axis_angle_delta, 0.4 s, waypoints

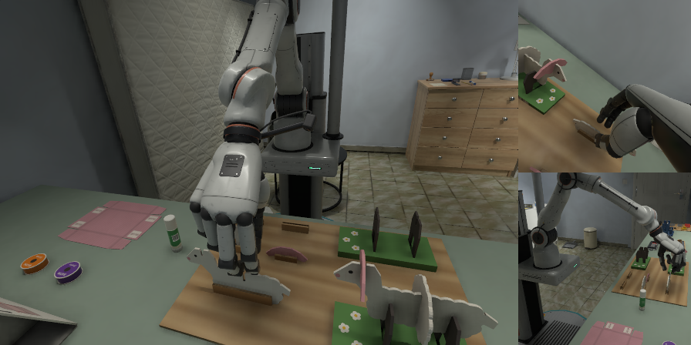R 754 56 112, -1 1 -100, 100 2 -1, 23, tips 22 44 176, 34 88 178, 9 89 178, -14 57 94, -30 55 85. Base. Camera 1086 197 442, -85 -29 -43, -29 95 -7

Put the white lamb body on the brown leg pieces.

position: 0.7 -0.9 -1.2; rotation: -0.56 -0.12 -0.82 1.9; thumb: 0.0 0.0 0.0; ring: 0.0 0.0 0.0; little: 0.0 0.0 0.0
base: 0.0 0.0 0.0
